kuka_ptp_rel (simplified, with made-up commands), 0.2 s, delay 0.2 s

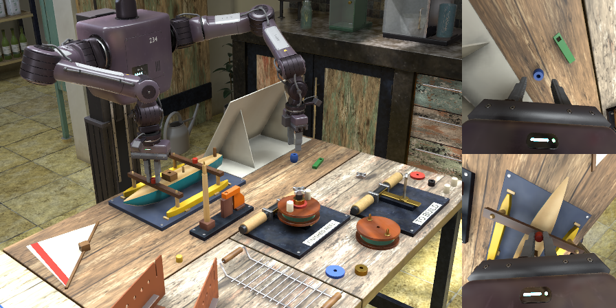R joints 113 53 -125 123 -69 2 36, 392 -223 898, 0 0 -100, -86 -51 0, 16. L joints 103 44 -123 83 -67 12 9, 539 303 868, 0 0 -100, 87 -49 0, 50. Torso joints 718. Base. Camera 1601 -1201 1677, -61 67 -42, 75 66 -3

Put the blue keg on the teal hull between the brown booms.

R: PTP_REL {A1 -0.02, A2 0.03, A3 -0.03, A4 0.02, A5 0.04, A6 -0.06, A7 -0.01}
R: GRIP(31.4)
